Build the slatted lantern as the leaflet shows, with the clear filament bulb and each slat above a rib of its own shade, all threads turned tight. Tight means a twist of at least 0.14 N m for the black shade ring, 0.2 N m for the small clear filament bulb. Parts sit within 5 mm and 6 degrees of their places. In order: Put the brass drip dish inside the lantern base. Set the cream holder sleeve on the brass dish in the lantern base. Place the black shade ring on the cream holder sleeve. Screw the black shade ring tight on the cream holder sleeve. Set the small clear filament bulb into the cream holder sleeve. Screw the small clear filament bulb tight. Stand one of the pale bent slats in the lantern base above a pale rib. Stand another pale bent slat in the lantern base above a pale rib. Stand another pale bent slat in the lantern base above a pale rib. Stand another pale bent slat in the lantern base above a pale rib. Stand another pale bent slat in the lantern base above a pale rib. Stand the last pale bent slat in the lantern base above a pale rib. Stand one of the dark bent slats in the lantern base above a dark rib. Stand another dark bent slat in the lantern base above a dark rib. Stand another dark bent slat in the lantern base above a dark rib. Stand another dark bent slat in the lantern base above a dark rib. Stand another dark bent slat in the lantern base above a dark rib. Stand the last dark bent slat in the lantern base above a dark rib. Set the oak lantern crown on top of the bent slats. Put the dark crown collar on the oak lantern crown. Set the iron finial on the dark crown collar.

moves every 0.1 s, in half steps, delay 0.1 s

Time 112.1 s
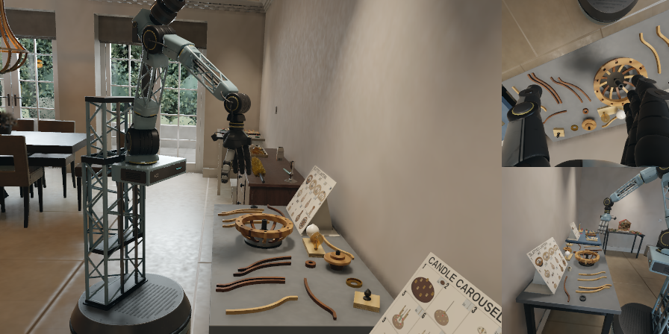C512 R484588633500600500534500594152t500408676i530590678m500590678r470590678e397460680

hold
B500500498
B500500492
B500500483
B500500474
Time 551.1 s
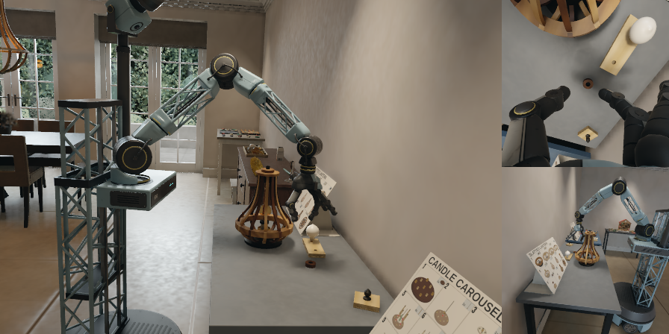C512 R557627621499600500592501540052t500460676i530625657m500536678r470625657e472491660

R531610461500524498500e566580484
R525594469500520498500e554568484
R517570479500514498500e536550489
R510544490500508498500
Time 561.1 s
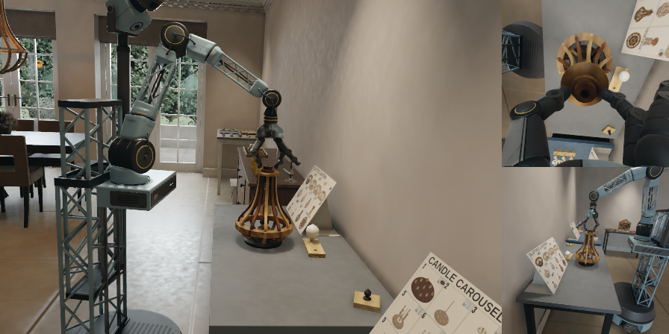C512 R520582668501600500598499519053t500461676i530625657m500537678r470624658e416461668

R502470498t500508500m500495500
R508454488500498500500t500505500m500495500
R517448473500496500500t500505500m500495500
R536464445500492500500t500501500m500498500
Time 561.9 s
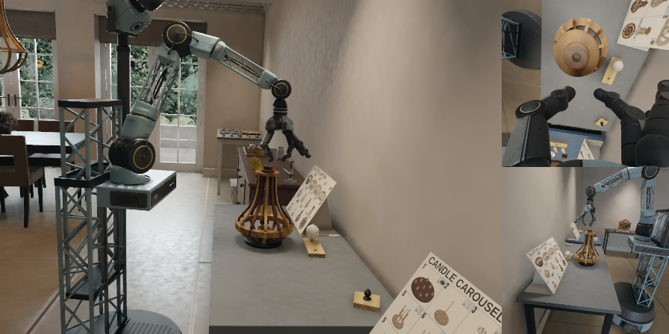C512 R530573652501600500596499526032t500470675i530623658m500525677r470623658e423461664

R567544398498486500500
R565548398500484500500
R565552400500484498500r500501499e589544479
R563556402500484498500r500502498e587546475
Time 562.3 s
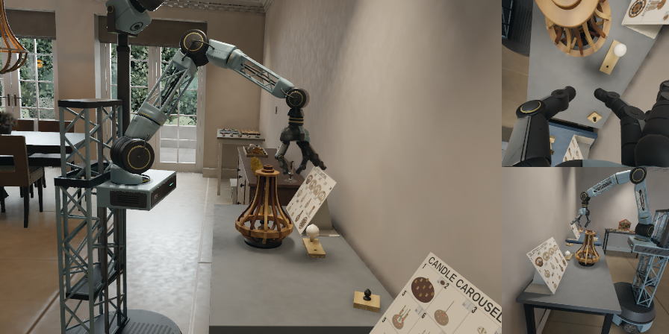C512 R544581631500600500593500537033t500470675i530625657m500526678r470623659e442469662

R563558406500484498500e587548467
R563560404500484498500e585550459
R561562406500484498500r500503497e583556455
R561564408500484498500
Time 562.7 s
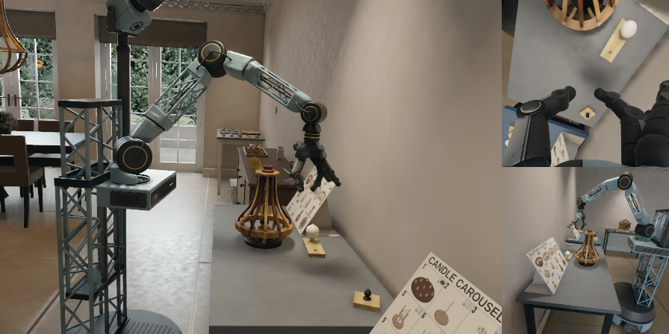C512 R558593611500600501588500548033t500471675i530625657m500527678r470623659e461479655

R561566408498484498500
R561568408498484498500
R559570410500484498500
R559572412500486498500e566574436
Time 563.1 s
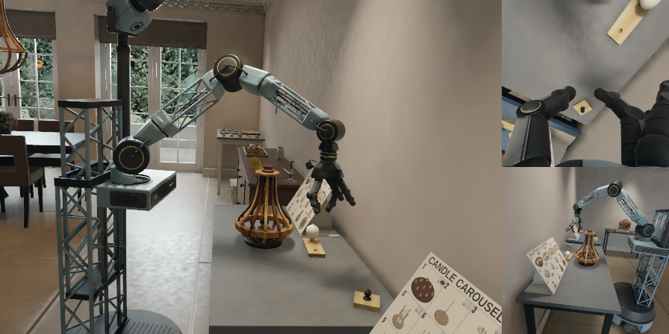C512 R570607591499600500581501558033t500471675i530625657m500527678r470623659e478493643

R559572412500486496500e562580436
R559574416500484496500
R557576414500486498500
R559576414498486498500
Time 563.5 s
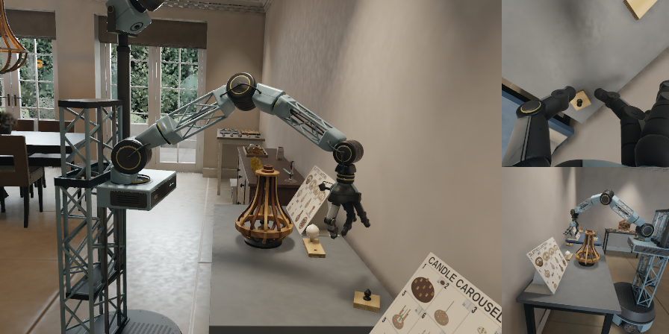C512 R583623573499600501574500567033t500471675i530625657m500527678r470622659e492511628

R560578418498486498500
R556576422500488496500
R552574426500488496500
R540562443500490496500
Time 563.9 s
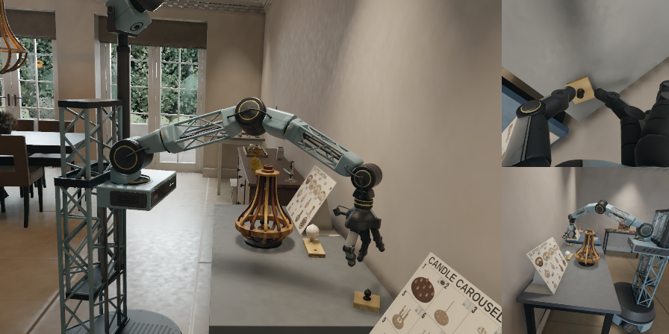C512 R595639555499600500567501574033t500471675i530625657m500527678r470622659e501533610

R531546463500494498500
R519526479498496498500
R512516488
R506506496
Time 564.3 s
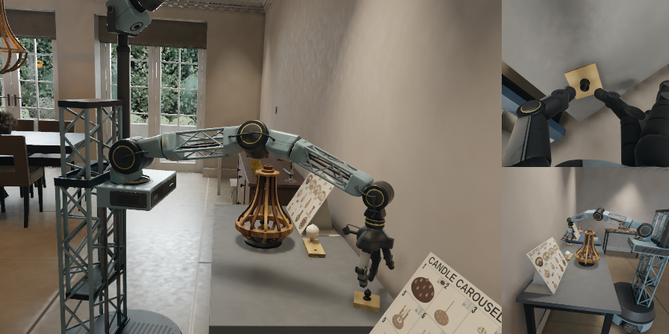C512 R601649545499600500563500577033t500471675i530625657m500527678r470622659e504550599

R504504498
hold
R500500500
hold
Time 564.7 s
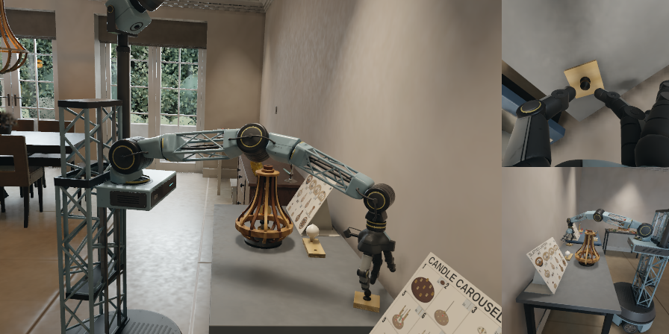C512 R602651544500600500563500578033t500471675i530625657m500527678r470622659e504552598

hold
hold
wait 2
R500500502
hold
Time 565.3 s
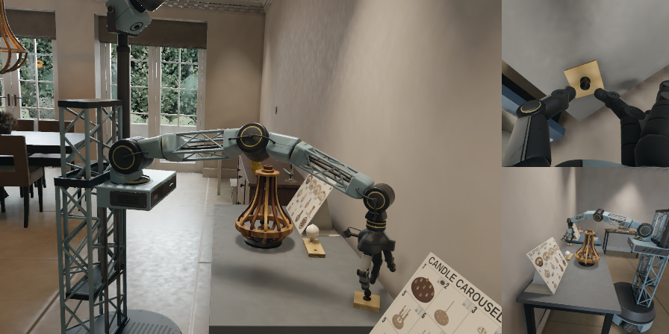C512 R602650544500600500563500578033t500471675i530625657m500527678r470622659e504552598

hold
hold
R500510500
R498524500
R498536498e504522502
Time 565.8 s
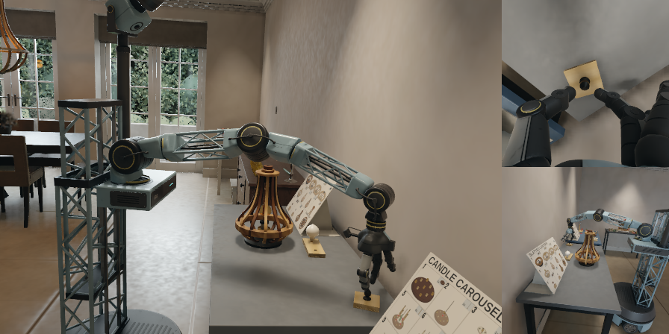C512 R602651545500600500563500578033t500471675i530625657m500527678r470622659e504552598

R500536498e504524500
R500530500e504520500
R500522500e502514500
hold
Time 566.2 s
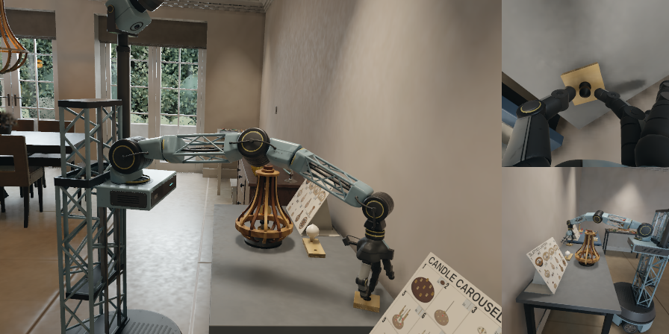C512 R602658545500600500563500578033t500471675i530625657m500527678r470622659e505557598

hold
hold
R500500500
Rm500498500r500502498
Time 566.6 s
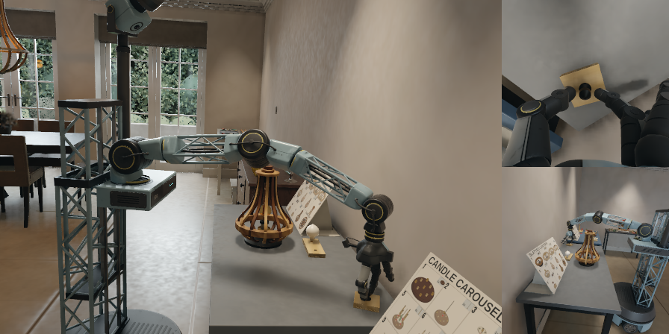C512 R602659545500600500563500578033t500471675i530625657m500527678r470622659e505557598

Rt500504501m500495500
Rm500495500
Rt500504500m500495500
Rt500506500m500495500
Rt500506500m500495500
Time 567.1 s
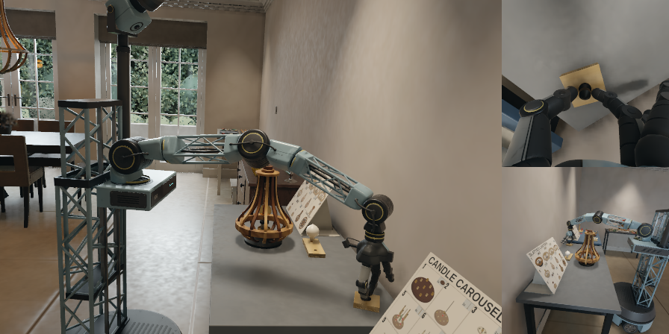C512 R602660545500600500563500578024t500474676i530625657m500521678r470621660e505558598

Rm500495500
Rt500502499m500496498
Rt500507497i500495504m500488495r500500499
Rt500512495i500493506m500481492r500496503
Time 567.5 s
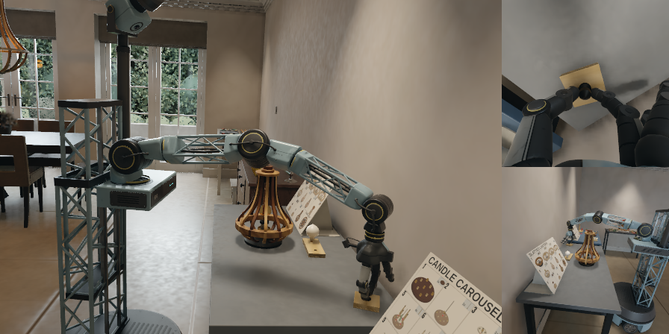C512 R602659545500600500563500578019t500477676i530625657m500519678r470621660e505558598

Rt500513495i500493506m500480492r500493505
Rt500513495i500492506m500479492r500494505
Ri500492506r500496503
Ri500492506
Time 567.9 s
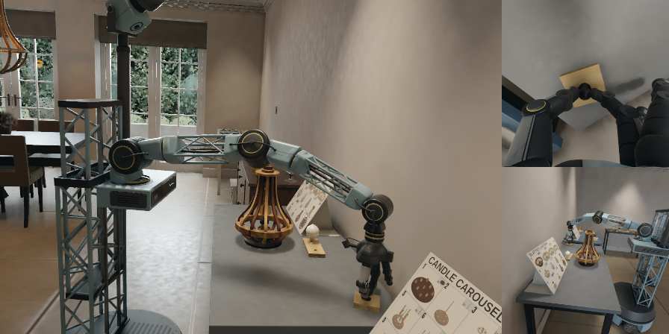C512 R602660545500600500563500578016t500478676i530616664m500518678r470610669e505558598

Ri500492505r500498501
R500498500i500492505
R500486500i500492505
R498474502i500492505r500496502
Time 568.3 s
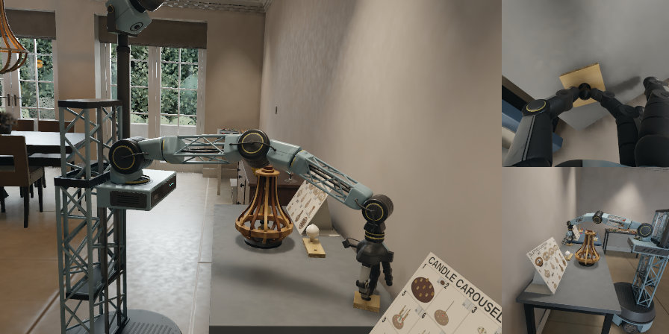C512 R602659545500600500563500578016t500478676i530606671m500517678r470608670e505558598

R494460508r500495503
R487452520i500497501r500495503
R473436541i500499500r500495503e494414560
R460422561e487392582
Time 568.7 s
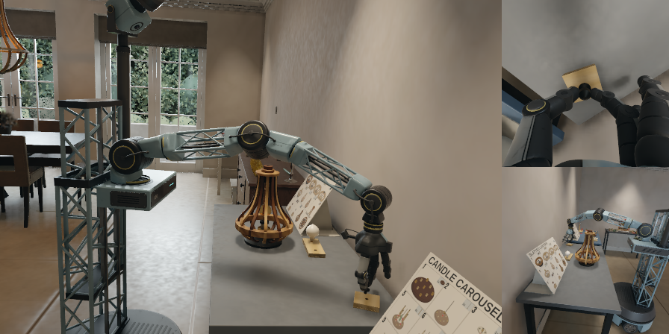C512 R600651547500600500563500578016t500478676i530599675m500517678r470603673e504550601

R450412576i500497501e475380589
R444412582e465380585
R443412586e456386581
R443412588i500498501e450394578
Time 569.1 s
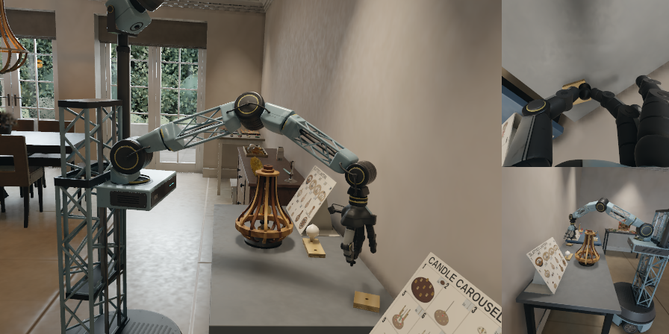C512 R590633563501600500563499578016t500478676i530596676m500517678r470601674e499525618

R441414590e446402574
R441416590e440408570
R441418590e436416566
R441420590e432420564
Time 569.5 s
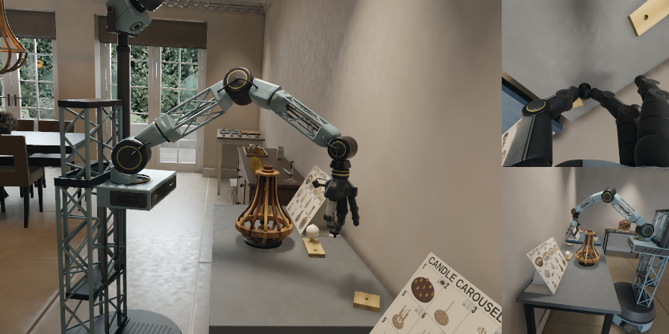C512 R577616581501600500563499578016t500478676i530595676m500517678r470601674e487503634

R439422592e428424560
R439424592e424428554
R439426594e420434550
R439426594e417438545
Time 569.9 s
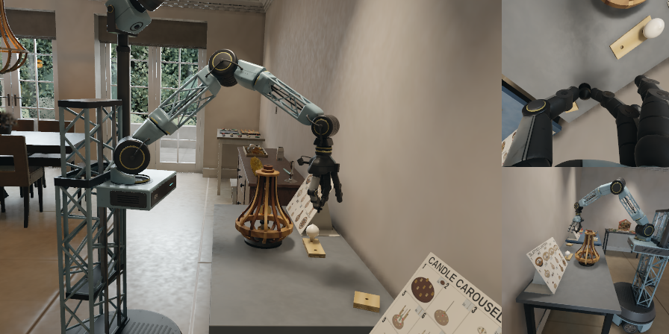C512 R564600601501600500563499577016t500478676i530595676m500517678r470601674e471486647

R437428596e413440541
R437430596e411444535
R437432598e411448529
R435436600e409452521
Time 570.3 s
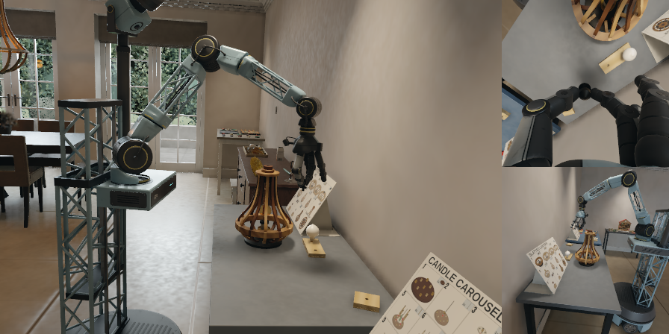C512 R551586620501600500563499577016t500478676i530595676m500517678r470601674e452473655

R435438602e408454515
R433442602e410460509
R433448604e414464503
R431456606e418468497
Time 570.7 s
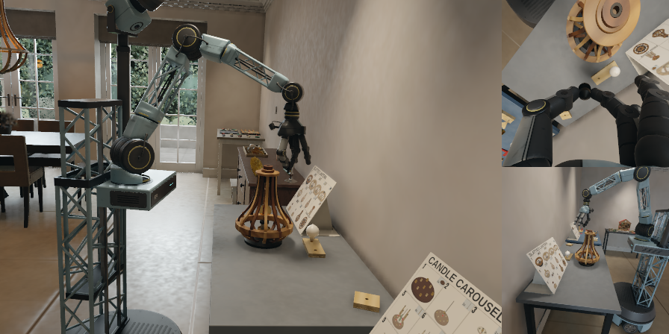C512 R539575639501600500563500577016t500478676i530595676m500517678r470601674e432463658

R431466606e426472492
R435480600e438478492
R448504578e462488497
R468520551e482496505
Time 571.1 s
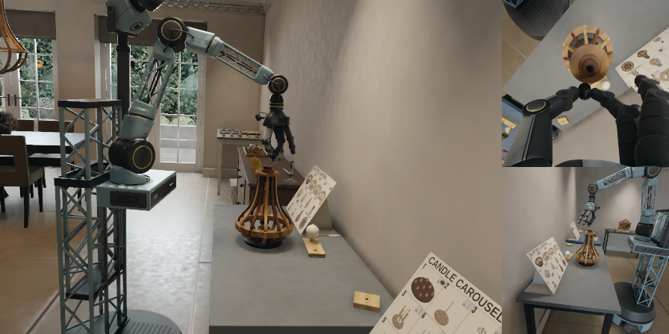C512 R523568663501600499563500577016t500478676i530595676m500517678r470601674e416457657

R485524526
R494518510
R498510502
R500504500
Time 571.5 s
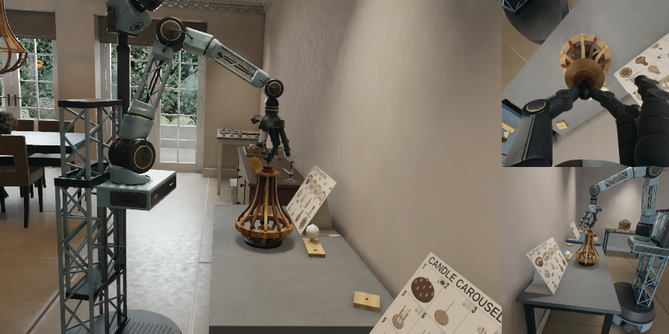C512 R520572668500600499563500577016t500478676i530595676m500517678r470601674e414457658

hold
hold
R500500498
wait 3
R498504500502500498500
R498506500504500496500
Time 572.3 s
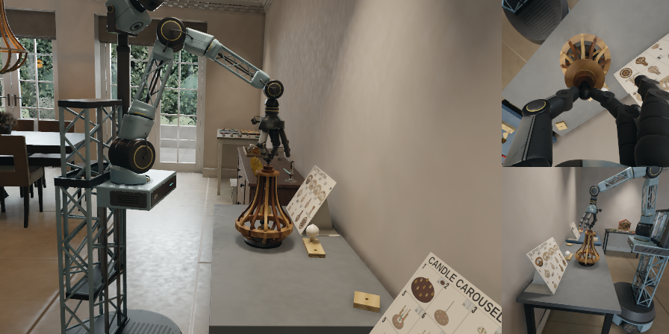C512 R520573668500600500563500577016t500478676i530595676m500517678r470601674e415457658

R498506498
R500506498
R500508500
R500508500
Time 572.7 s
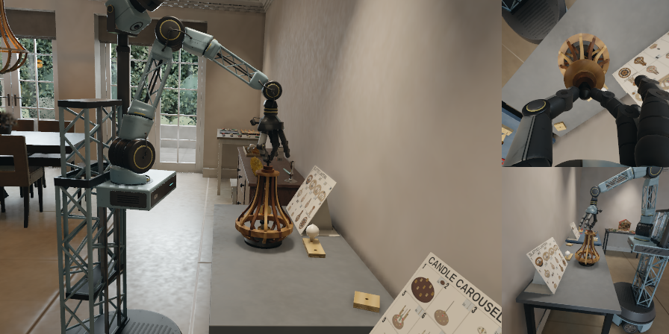C512 R519574668502600502563498577016t500478676i530595676m500517678r470601674e414456657

hold
hold
hold
hold
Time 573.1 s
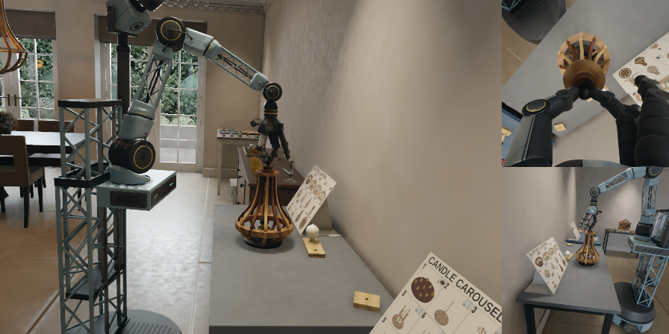C512 R520575668502600501563498577016t500478676i530595676m500517678r470601674e414457657

hold
R500506500
R500510500
R500512500
R500510500
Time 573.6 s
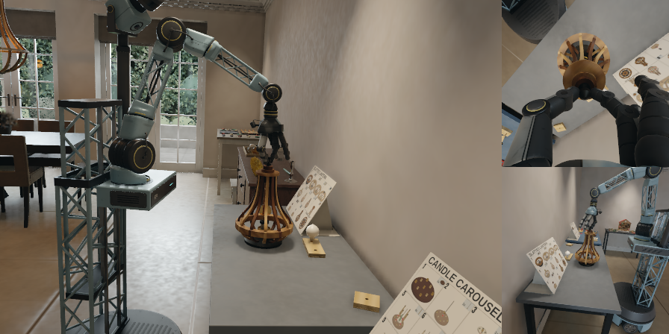C512 R520577668502600501563498577016t500478676i530595676m500517678r470601674e415457658

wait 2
R500502500t500510497m500484494
Rt500503499m500495498
Rt500499500m500501500
hold
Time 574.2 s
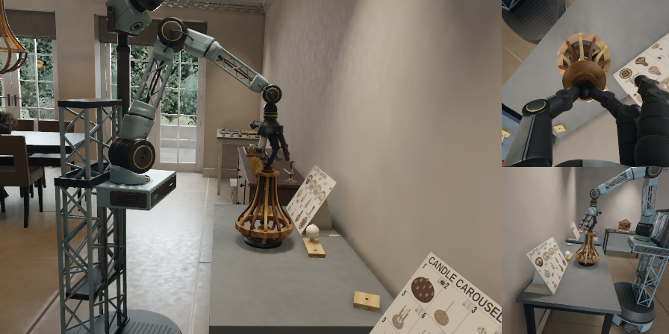C512 R520578668502600502563498577018t500477676i530595676m500519678r470601674e415457658

Rt500499500
Rt500499500m500501500
Rt500497500m500503500
Rt500493500i500510495m500508500r500508495
Rt500493500i500517491r500514491
Rt500496500i500520488m500505500r500514491
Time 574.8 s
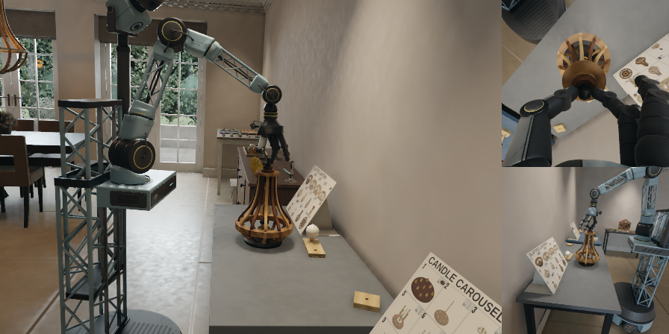C512 R520578668502600501563498577025t500474676i530597676m500522678r470602674e415457658

Rt500499500i500516489r500514490
Rt500501500i500513490r500511491
Ri500509492r500508493
Ri500506495
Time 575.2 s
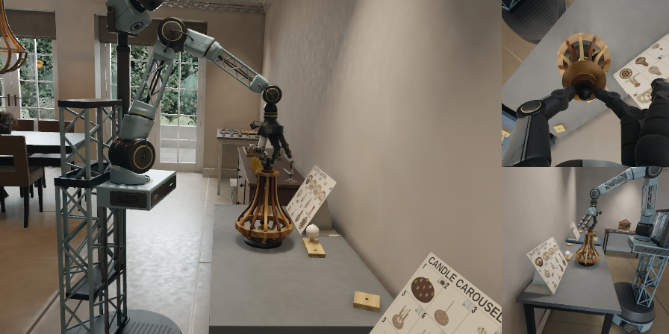C512 R520578668502600501563498577034t500470676i530618662m500527678r470620661e415457658

Rr500505496
hold
hold
R500486500t500497500m500503500
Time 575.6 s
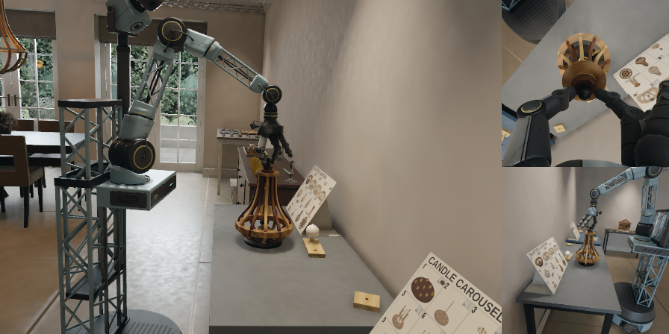C512 R520578668502600501563498577033t500471676i530624657m500527678r470623658e415457658

R500470500t500493500m500507500
R494448498t500490500m500510500
R488432498t500489500m500511500
R478420501t500488500m500511500
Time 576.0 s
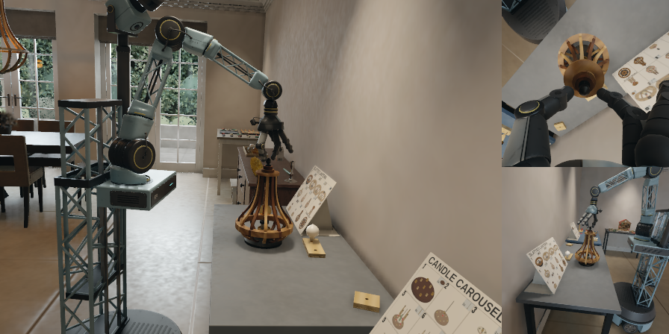C512 R519572668502600502563498577044t500465676i530624657m500533678r470625657e413456656

R472420503t500488500m500511500
R472432503t500488500m500511500
R480448501
R488468502
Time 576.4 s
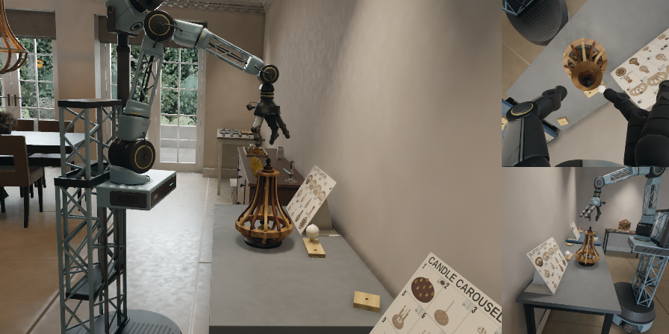C512 R514556668502600502563497577071t500452676i530624657m500546679r470625657e404452646

R492484500
R496492500
hold
hold
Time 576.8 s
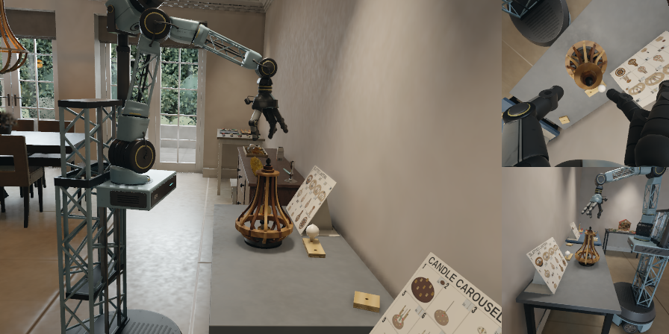C512 R512551668502600501563498577079t500448676i530624657m500550678r470625657e402451643

hold
hold
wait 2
R498500498
hold
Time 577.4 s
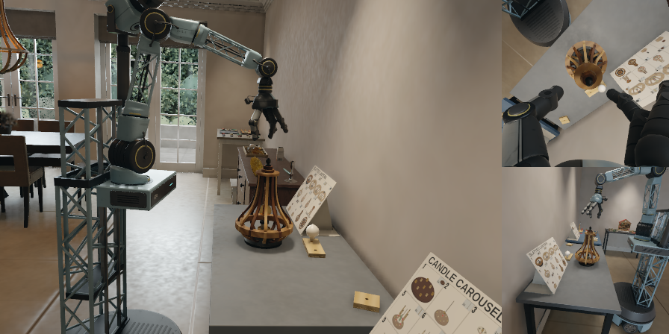C512 R512551668502600501563498577079t500448676i530624657m500550678r470625657e402451643

hold
hold
hold
hold
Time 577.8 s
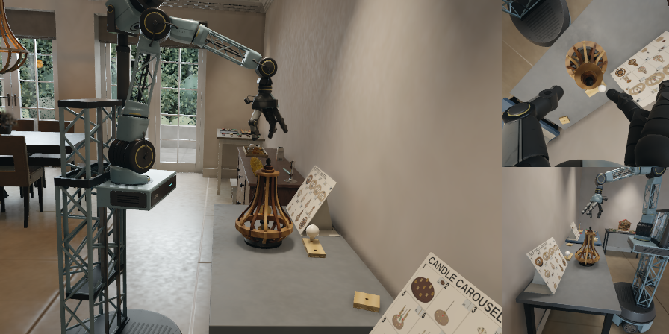C512 R512551668502600501563498577079t500448676i530624657m500550678r470625657e402451642

hold
hold
hold
hold
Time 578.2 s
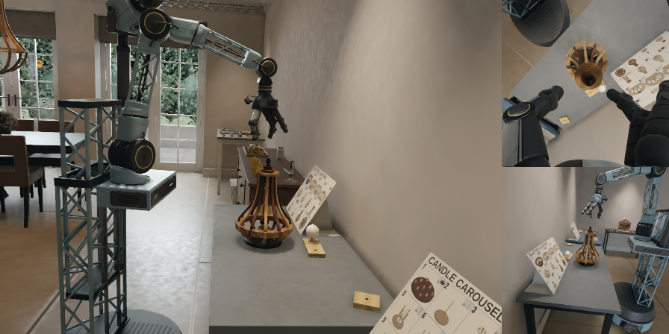C512 R512551668502600501563498577079t500448676i530624657m500550678r470625657e402451642

hold
hold
hold
hold
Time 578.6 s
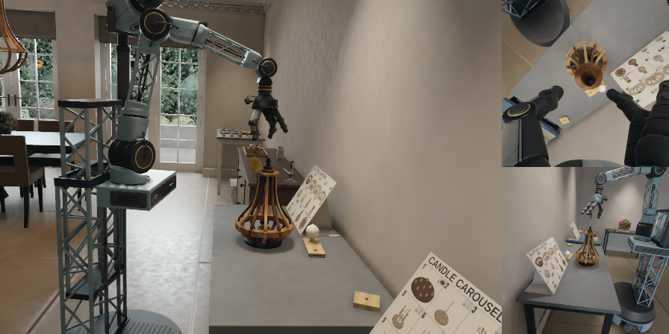C512 R512551668502600501563498577079t500448676i530624657m500550678r470625657e402451642

done
